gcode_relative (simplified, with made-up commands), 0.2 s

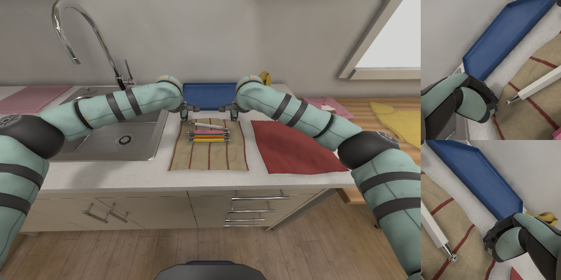R 647 -98 920, 0 0 -100, 100 0 0, 0, tips 14 42 97, 18 47 102, 4 48 102. L 646 106 921, 0 0 -100, -100 -1 0, 0, tips 14 -40 98, 17 -46 102, 3 -50 102. Base. Head 0 35. Camera 193 0 1293, 68 0 -74, 0 -100 0

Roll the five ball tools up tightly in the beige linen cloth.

T1 G91 G1 X-2.2 Y0.1 Z0.5
T1 M100 (thumb) -1.7 -11.4 6.6
T1 M100 (index) 0.5 6.9 3.3
T1 M100 (middle) 0.0 2.2 2.2
T2 G91 G1 X-2.5 Y-0.1 Z0.0
T2 M100 (thumb) 0.4 -1.6 -0.7
T2 M100 (index) 0.1 2.7 -1.3
T2 M100 (middle) 0.0 2.8 -0.5
